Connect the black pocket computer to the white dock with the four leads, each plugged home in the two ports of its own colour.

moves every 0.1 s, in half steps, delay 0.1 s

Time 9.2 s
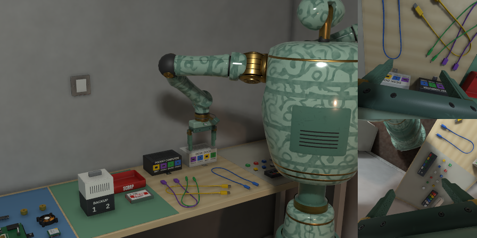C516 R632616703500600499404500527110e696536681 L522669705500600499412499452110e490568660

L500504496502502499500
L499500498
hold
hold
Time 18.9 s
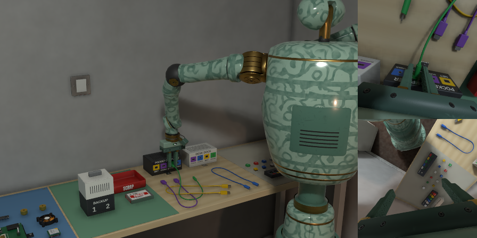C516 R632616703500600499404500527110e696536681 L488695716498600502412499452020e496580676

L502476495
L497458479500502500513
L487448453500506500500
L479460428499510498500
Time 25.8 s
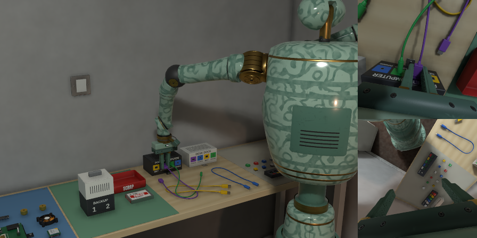C516 R632616703500600500404500527110e696536681 L479695712499600500412500452018e495580674

L502500499
hold
hold
L502498499500500500510
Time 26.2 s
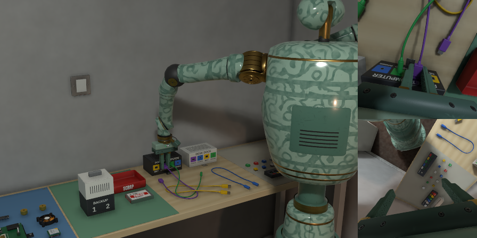C516 R632616703500600499404500527110e696536681 L479695712498600502412499452018e495580674

hold
hold
hold
hold
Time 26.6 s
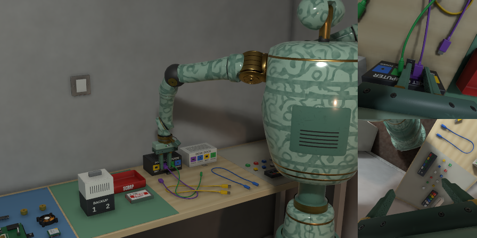C516 R632616703500600499404500527110e696536681 L480695712498600502412499452028e495580674

L501484497
L506468493500502500500
L528454494500514500497
L554452493499530498500
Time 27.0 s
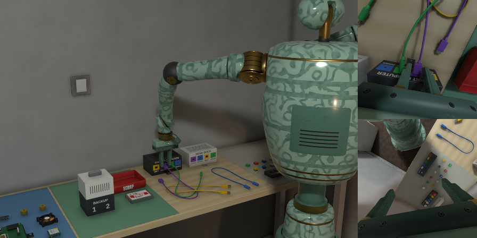C516 R632616703500600499404500527110e696536681 L480691711498600502411499454026e494577671

L576468498499550498500
L589492502499564498500
L586506505497560499500
L570508504497548499500
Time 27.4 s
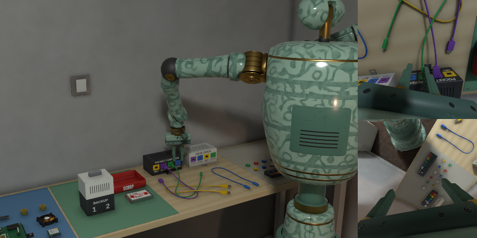C516 R632616703500600499404500527110e696536681 L497686711499600502400500490025e492572667

L551506501499530498500
L535504500499512498500
L517502499
L506500499500500500500
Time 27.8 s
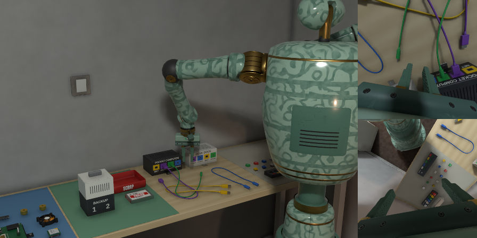C516 R632616703500600499404500527110e696536681 L507687711500600500400500509025e493574670

hold
L500500500
L502500499
L516502497
L534504493
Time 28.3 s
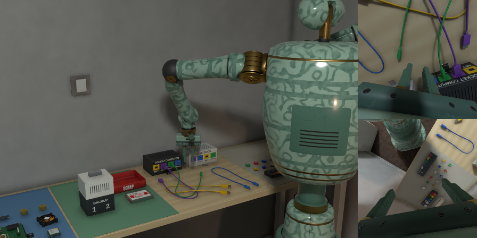C516 R632616703500600499404500527110e696536681 L507688711500600501400500509025e493575670

L557516490
L567530487498502501500
L551546490
L527554497e524534539
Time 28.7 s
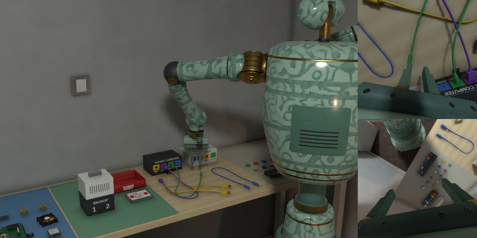C516 R632616703500600499404500527110e696536681 L517691710500600500400500509025e495578674

L510548498
L503534501
L501526497
L500518500
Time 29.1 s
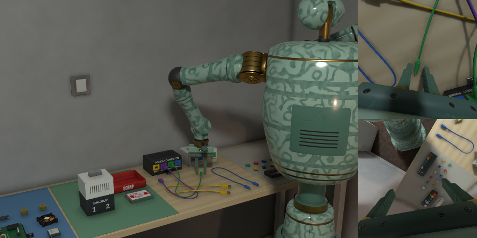C516 R632616703500600499404500527110e696536681 L521701709500600500400500510025e499584680

L498512501
L500508500
hold
hold
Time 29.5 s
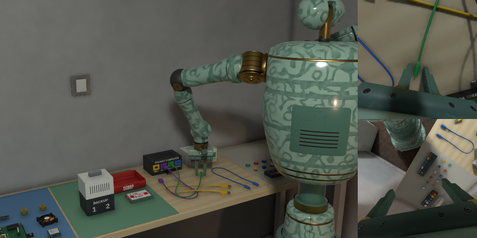C516 R632616703500600499404500527110e696536681 L521704709500600500400500510025e500586681

hold
L499504498499500498475
hold
L500504500500500500500
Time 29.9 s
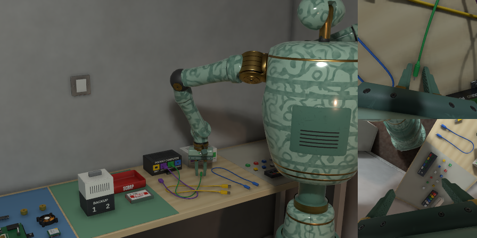C516 R632616703500600499404500527110e696536681 L520704709499600500400499509012e500586681

L506504499
L506494499
L507474501
L507446510500492500500
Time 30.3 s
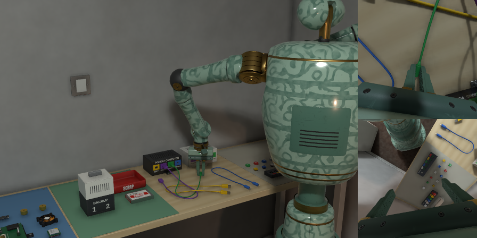C516 R632616703500600499404500527110e696536681 L521704709500600500400500510010e500586681

L513422525500478500500
L532424542500462500500
L557450564500452500500
L573478579500446500500
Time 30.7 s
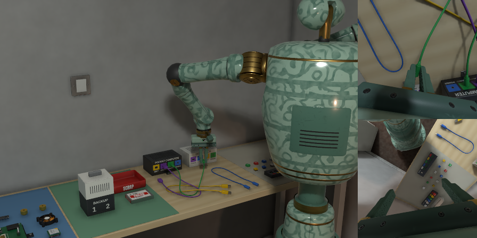C516 R632616703500600500404500527110e696536681 L526689716500600500401500490010e497579678

L578496585500444500500
L569512579500454500500e555528569
L549526565500470500500
L527532549503486501500
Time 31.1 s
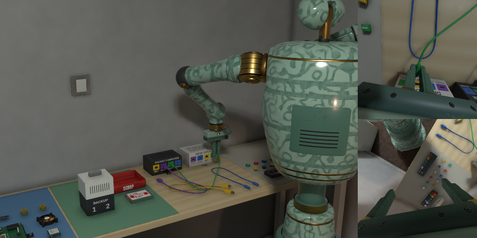C516 R632616703500600499404500527110e696536681 L540689731500600499409500458010e506585690

L509532529
L498522516
L498510505
hold
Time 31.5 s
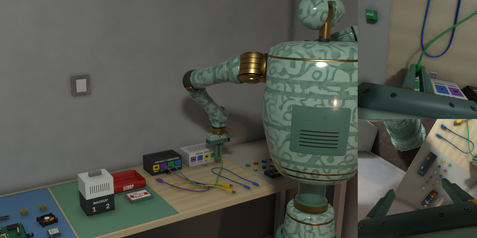C516 R632616703500600499404500527110e696536681 L543696739500600500412500452010e513590696

hold
hold
hold
hold
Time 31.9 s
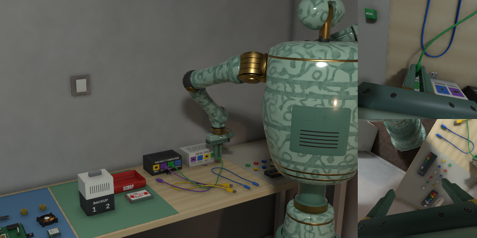C516 R632616703500600499404500527110e696536681 L543696739500600501412500452010e513590696

hold
hold
hold
hold
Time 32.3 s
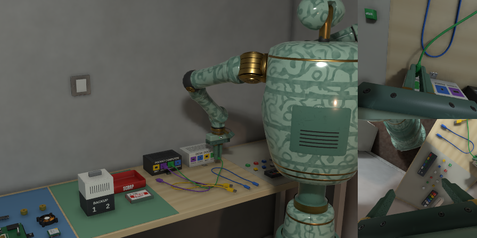C516 R632616703500600499404500527110e696536681 L543696739500600501412500452010e513590696

hold
hold
L499500503
L499500507
L498498510
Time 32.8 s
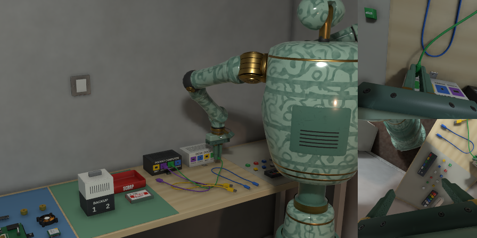C516 R632616703500600499404500527110e696536681 L543696739500600500412500452010e513590696

L496498511498500501500
L496500511
L496500511
L493498510
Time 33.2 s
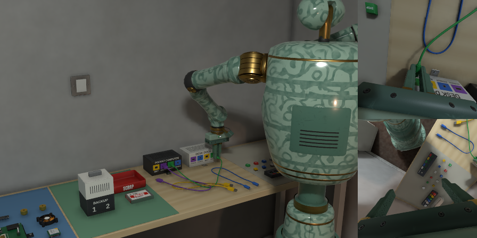C516 R632616703500600499404500527110e696536681 L542696742499600500412499452010e514591697

L493498510
L494500511
L492498512502500499500
L493498514
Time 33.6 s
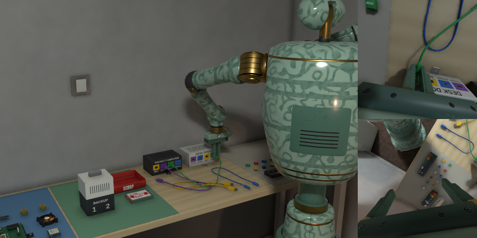C516 R632616703500600500404500527110e696536681 L541696743500600499412499452010e515591698

L492500517
L490500518
L489500520
L488500523
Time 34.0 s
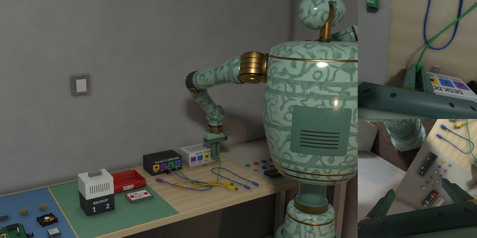C516 R632616703500600500404500527110e696536681 L541696744501600498412500452010e516592698

hold
hold
L494500511
L496500506
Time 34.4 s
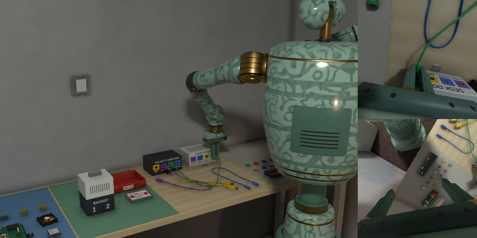C516 R632616703500600500404500527110e696536681 L540696745501600498412500452010e516592699

L499500503
L500498500
L502498499
hold
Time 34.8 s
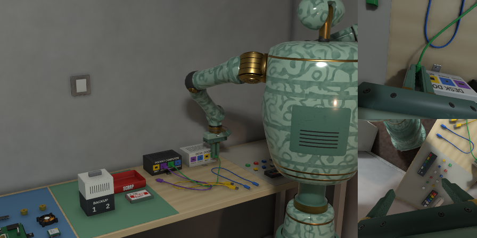C516 R632616703500600499404500527110e696536681 L540696745500600500412500452010e515591698

hold
L502498499500500500510
hold
hold
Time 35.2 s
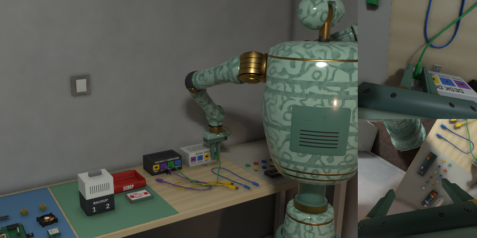C516 R632616703500600499404500527110e696536681 L540696745500600500412500452020e515591698

hold
L499494498
L500478496
L503462488500506500509
L510452460500522500500
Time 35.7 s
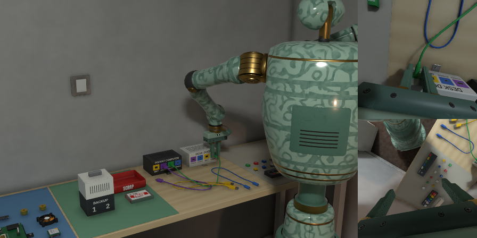C516 R632616703500600499404500527110e696536681 L541694744500600500412500452020e514590698

L518454439500542500500
L520474432500564500500
L520492432500580500500
L519504434500588500500
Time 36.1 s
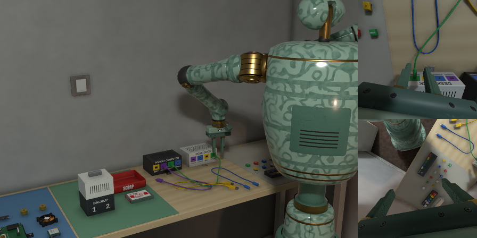C516 R632616703500600499404500527110e696536681 L544686734500600500402500479029e507584692

L519506436498588501500e488494488
L519508436498586501500e492496493
L518506437499584498500e491496489
L517506435499584498500
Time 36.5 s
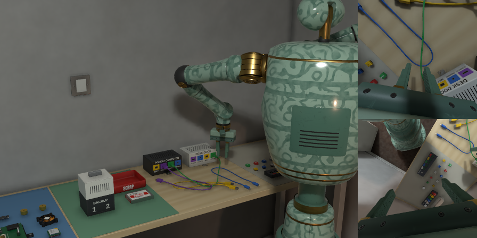C516 R632616703500600499404500527110e696537681 L547686722499600500407499536029e504584689

L518506437500586500500
L518508437500586500500
L519508436500586500500
L519508434500586500500
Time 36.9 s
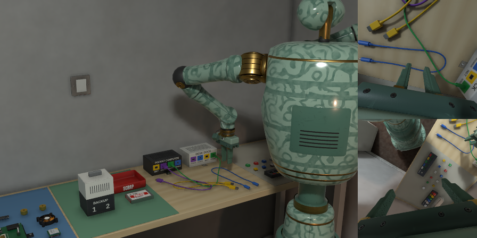C516 R632616703500600499404500527110e696536681 L551688707500600501453499588029e503584686

L518506437500582500500
L518506437498572501500
L517506442500554500500
L515504451500530500500
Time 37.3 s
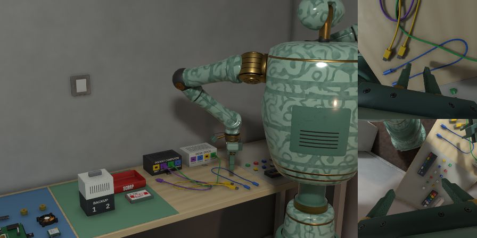C516 R632616703500600499404500527110e696536681 L555690694500600500511500599029e503586685

L509502467
L504500485
L502500495499500498500
L500500500
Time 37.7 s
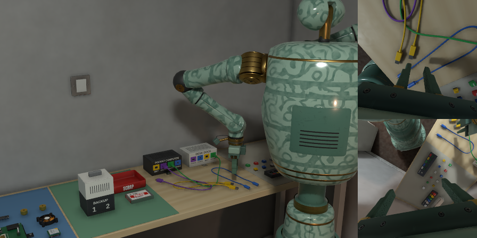C516 R632616703500600499404500527110e696536681 L557691687500600500524500597029e503588685

hold
hold
L496500486500502500497
L490504469500506500497
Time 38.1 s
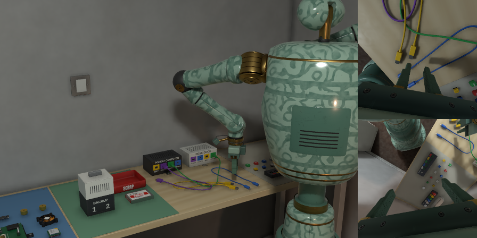C516 R632616703500600499404500527110e696536681 L557691686500600500524500597029e503588685

L483512448500514500500e495502489
L479518439501518502500
L485530452500514500500
L491542471
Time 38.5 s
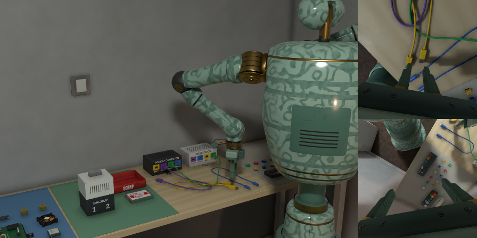C516 R632616703500600499404500527110e696536681 L554693677500600500533500594026e502589683

L497540488500502500500
L498532496
L500524500
L500518500
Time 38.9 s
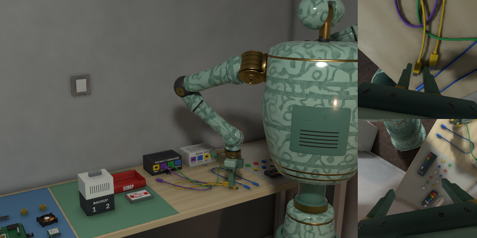C516 R632616703500600499404500527110e696536681 L553701673500600500536500593026e504594683

L500514500
L500508500
L500504500
hold
